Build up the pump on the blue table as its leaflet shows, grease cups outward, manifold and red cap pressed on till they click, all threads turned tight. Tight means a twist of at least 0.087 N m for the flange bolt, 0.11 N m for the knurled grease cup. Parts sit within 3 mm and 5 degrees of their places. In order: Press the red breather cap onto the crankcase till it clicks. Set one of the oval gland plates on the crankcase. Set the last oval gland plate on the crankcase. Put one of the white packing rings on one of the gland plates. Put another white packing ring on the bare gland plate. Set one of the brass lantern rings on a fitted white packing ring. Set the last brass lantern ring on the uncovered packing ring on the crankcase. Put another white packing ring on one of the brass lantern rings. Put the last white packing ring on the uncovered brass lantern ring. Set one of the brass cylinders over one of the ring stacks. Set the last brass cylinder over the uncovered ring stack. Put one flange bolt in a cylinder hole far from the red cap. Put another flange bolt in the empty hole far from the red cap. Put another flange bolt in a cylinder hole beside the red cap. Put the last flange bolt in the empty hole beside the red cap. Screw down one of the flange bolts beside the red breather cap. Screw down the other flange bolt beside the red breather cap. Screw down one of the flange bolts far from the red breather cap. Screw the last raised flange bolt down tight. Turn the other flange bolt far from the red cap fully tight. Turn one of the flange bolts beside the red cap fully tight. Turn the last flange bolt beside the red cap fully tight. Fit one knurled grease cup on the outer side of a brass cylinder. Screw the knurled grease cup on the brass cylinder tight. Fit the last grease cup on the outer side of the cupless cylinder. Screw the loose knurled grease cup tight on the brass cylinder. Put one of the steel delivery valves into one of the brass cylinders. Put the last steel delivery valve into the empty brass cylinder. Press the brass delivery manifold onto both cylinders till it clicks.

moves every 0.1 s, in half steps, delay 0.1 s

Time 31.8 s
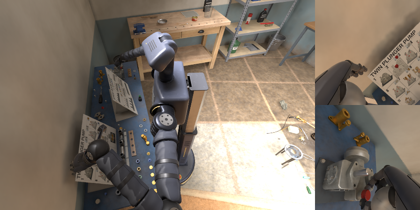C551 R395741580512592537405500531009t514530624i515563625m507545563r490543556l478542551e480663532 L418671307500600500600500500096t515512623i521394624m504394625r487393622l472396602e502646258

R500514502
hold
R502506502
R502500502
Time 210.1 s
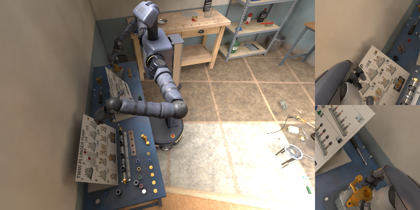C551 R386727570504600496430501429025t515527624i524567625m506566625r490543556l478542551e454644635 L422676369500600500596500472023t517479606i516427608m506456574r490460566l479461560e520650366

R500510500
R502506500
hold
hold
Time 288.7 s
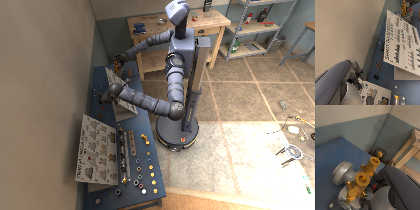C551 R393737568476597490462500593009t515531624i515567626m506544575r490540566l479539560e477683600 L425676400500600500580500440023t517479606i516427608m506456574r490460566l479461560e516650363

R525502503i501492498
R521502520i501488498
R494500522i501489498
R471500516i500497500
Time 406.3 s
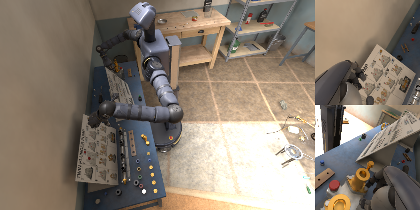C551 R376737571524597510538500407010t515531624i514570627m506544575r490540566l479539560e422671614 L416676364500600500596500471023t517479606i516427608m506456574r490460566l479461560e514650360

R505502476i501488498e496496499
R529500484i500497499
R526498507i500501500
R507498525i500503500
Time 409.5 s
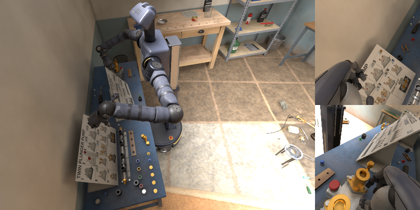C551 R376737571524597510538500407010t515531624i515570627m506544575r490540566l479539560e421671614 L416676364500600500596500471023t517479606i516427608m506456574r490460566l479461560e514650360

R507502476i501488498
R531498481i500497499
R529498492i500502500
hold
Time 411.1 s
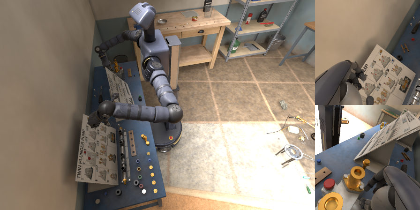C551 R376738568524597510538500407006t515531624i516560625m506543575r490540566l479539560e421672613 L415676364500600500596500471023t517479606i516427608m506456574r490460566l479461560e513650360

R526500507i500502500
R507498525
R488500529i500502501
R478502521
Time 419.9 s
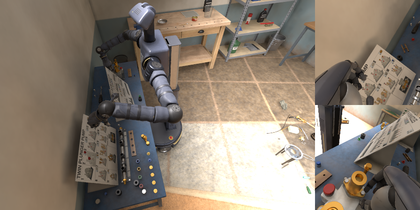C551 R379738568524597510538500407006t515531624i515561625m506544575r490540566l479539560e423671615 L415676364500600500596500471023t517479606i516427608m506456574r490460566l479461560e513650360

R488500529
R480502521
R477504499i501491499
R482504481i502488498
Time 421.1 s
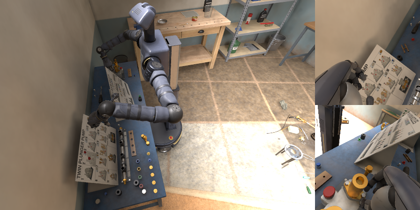C551 R379738567524597510538500407006t515531624i516562625m506544575r490540566l479539560e423671615 L415676364500600500596500471023t517479606i516427608m506456574r490460566l479461560e513650360

R499500516
R494500530
R486500530
R479502519
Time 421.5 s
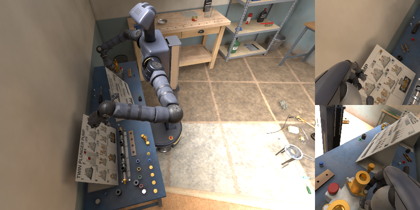C551 R378737571524597509538500408011t515531624i515570627m506544575r490540566l479539560e423671615 L416676364500600500596500471023t517479606i516427608m506456574r490460566l479461560e513650360

R477502499i501491498
R482502481i501487498e481502486
R507502476i501488498
R529500484i500497500
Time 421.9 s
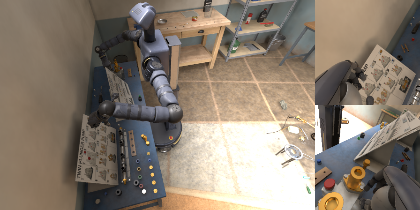C551 R376738568524597510538500407006t515531624i516560625m506544575r490540566l479539560e421671613 L415676364500600500596500471023t517479606i516427608m506456574r490460566l479461560e513650360

R526500507i500502500
R505498525
R490500529i500502500
R480502521
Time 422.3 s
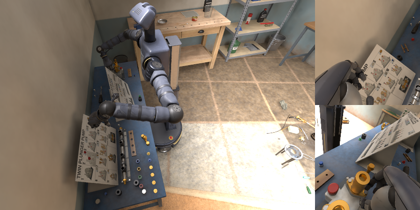C551 R378737571524597510538500407011t515531624i515570626m506544575r490540566l479539560e423670615 L416676363500600500596500471023t517479606i516427608m506456574r490460566l479461560e514650360

R477502499i501491499
R484502481i501488498
R507500476i501488498
R529500484i500497499
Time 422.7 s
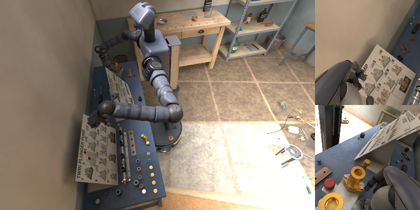C551 R376738568524597510538500407006t515531624i516560625m506544575r490540566l479539560e421672613 L415676364500600500596500471023t517479606i516427608m506456574r490460566l479461560e513650360

R524500507i500501500
R505498525i500503501
R488500529
R480502521
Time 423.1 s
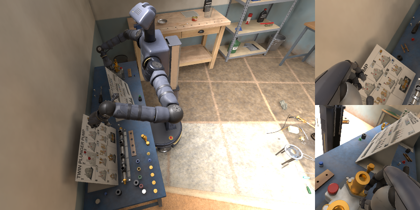C551 R378737571524597509538500407010t515531624i515570627m506544575r490540566l479539560e423671615 L416676363500600500596500471023t517479606i516427608m506456574r490460566l479461560e513650360

R478504501i501491498
R484502481i501488497
R507502476i501488497
R531500481i500498500
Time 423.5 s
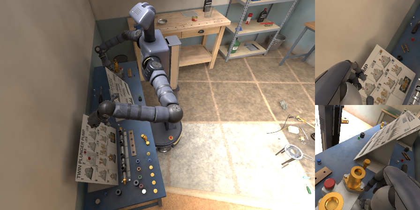C551 R376738568524597510538500407006t515531624i516560625m506544575r490540566l479539560e421672613 L415676364500600500596500471023t517479606i516427608m506456574r490460566l479461560e513650360

R529498492i500502501
R512498498
hold
hold
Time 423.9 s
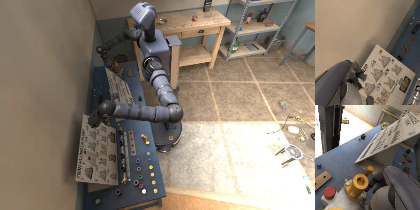C551 R379738567524597510538500407006t515531624i516562625m506544575r490540566l479539560e423671615 L416676364500600500596500471023t517479606i516427608m506456574r490460566l479461560e513650360

hold
hold
Rt500499500i499503500
Rt500490502i499513502
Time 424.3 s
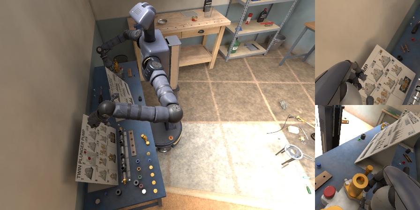C551 R379738567524597510538500407007t515531624i516562625m506544575r490540566l479539560e423671615 L415676364500600500596500471023t517479606i516427608m506456574r490460566l479461560e513650360

Rt500477502i499525502
Rt500465500i499533500
Rt500470498i500528497
Rt501479497i501519496
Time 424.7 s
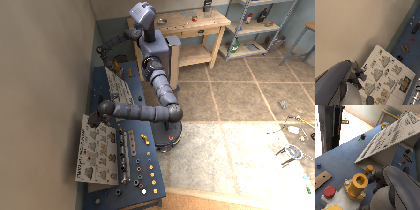C551 R379738567524597510538500407057t515499626i514597626m506544575r490540566l479539560e423671615 L415676364500600500596500471023t517479606i516427608m506456574r490460566l479461560e513650360

Rt500489497
hold
hold
R500482500t500504501i500498501
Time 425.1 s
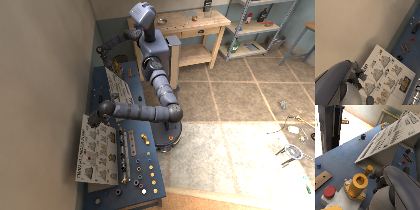C551 R379738567524597510538500407070t515488623i515603625m506544575r490540566l479539560e423671615 L415676364500600500596500471023t517479606i516427608m506456574r490460566l479461560e513650360

R500458500t500514502i500490501
R500430500t500516500i500488501e505470513
R500410500t500512497i500489496e503464514
R500394500t500509492i500490490e505462513
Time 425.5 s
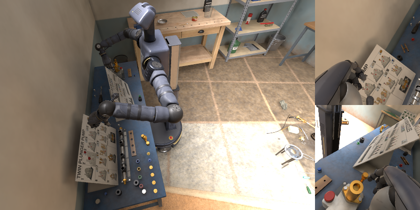C551 R379724567523597510538500408048t515504624i515590625m506544575r490540566l479539560e424666617 L415676364500600500596500471023t517479606i516427608m506456574r490460566l479461560e513650360

R502396500500502498500t500511484i500488482
R500446502500508492500t501510486i501490486
R500508502501516485500t501511490i501490492
R498564502500520482500t501511496i501490498
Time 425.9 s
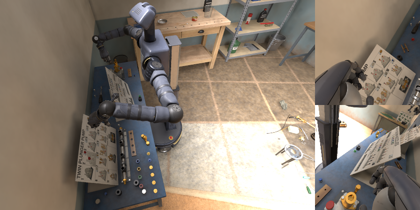C551 R380713567529595509532499405028t516517608i516576608m506544575r490540566l479539560e424663618 L416676364500600500596500471023t517479606i516427608m506456574r490460566l479461560e513650360

R498592502501520484500t501511499i501488500
R500596502501518485500t501510499i501490500
R500582502500516488500i501495500
R500568500500514490500i500497500
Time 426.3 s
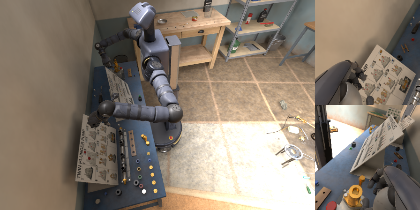C551 R380731567541591504519496402009t517529606i518564608m506543574r490540566l479539560e423670615 L415676364500600500596500471023t517479606i516427608m506456574r490460566l479461560e513650360

R502554500501510494500t500499500i501498499
R500540500500506498500t500502498i502490496m500500498r500500498l500500498
R500526502t500502500i500499500m499500500r500500499l501500500
R500514500500502500500t501506498i501495498m500500499r500500499l500500499
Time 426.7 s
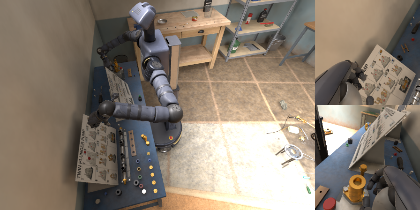C551 R380740567544590501514495401004t518531605i519557606m506543573r490540565l479539559e422674613 L415676364500600500596500471023t517479606i516427608m506456574r490460566l479461560e514650360

R500504500t500500501i499505502m500500501r500500501l500500501
hold
hold
R500500500500510500500
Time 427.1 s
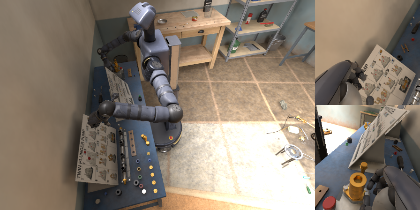C551 R380741567544590501513495401006t518532606i518562608m506543574r490540566l478539560e422674613 L415676364500600500596500471023t517479606i516427608m506456574r490460566l479461560e513650360

R500500502500522500500
R503500504500526500500
R503500504500524500500e518484519
R500504502500516500500
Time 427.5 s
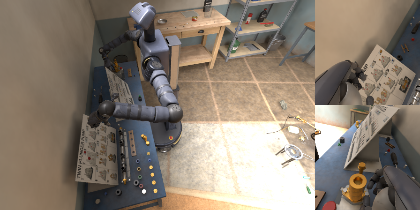C551 R380741567544590494497495400006t518532606i518562608m506543574r490540566l478539560e426672616 L416676364500600500596500471023t517479606i516427608m506456574r490460566l479461560e513650360

R498506500500510500500
R500504500500506500500
hold
hold
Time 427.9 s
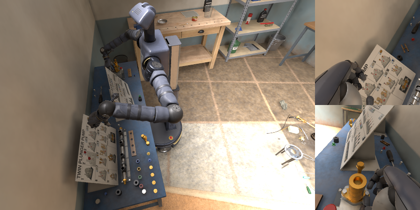C551 R380742567543590492491495400006t518532606i518562608m506543574r490540566l478539560e427671617 L415676364500600500596500471023t517479606i516427608m506456574r490460566l479461560e513650360

hold
Rt500505500i500495500
hold
Ri500495500
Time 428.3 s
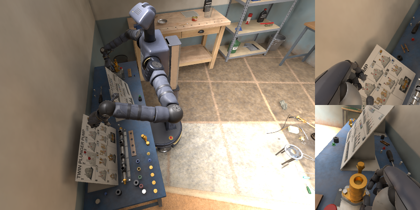C551 R380742567543590492491495400001t518535606i518559608m506543574r490540566l478539560e427671617 L415676364500600500596500471023t517479606i516427608m506456574r490460566l479461560e513650360

Rt500497500i501495500
Ri501495500
Rt501502498i501496498
Rt501513493i502489492m500500497r500500497l501500498
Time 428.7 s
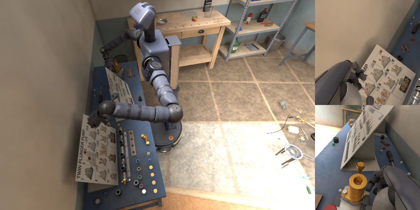C551 R380741567543590492491495400001t518533606i519555608m506543574r490540566l478539560e427671617 L415676364500600500596500471023t517479606i516427608m506456574r490460566l479461560e513650360

Rt503521488i504483486l501500497
Rt503523485i504479483m500500497r500500497
Rm500500497r500500497l501500497
Rt504524484i505477482m500500497r500500497
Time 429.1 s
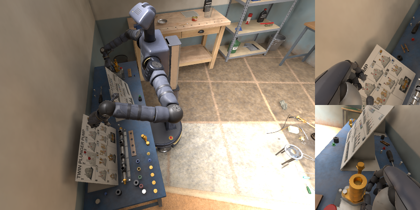C551 R380741567543590492492495400000t517535606i519556608m506543571r490540563l479539556e427671617 L416676364500600500596500471023t517479606i516427608m506456574r490460566l479461560e513650360

Rt504523485i505478483m500500497r500500497l500500498
Rt503519488i504481486m500500497r500500497l500500498
Rt503521486i504479484m500500497l500500498
Rt503523484i505477482m500500497r500501497l500501498
